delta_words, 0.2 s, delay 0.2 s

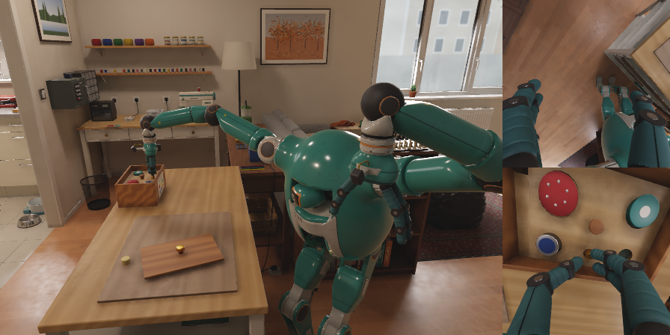R -470 541 1440, -5 100 4, -33 -6 94, 12, tips 0 -14 145, 12 14 147, -12 17 146. L 230 327 582, 0 100 0, -71 0 71, 126, tips 0 75 145, 12 -74 147, -12 -74 147. Base. Camera 662, 0 34 94, 100 1 0

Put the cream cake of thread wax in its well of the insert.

R right 9 up 32 near 87 ccw 3 open 23t500487500i500512500m500510500 L right 0 B500500500
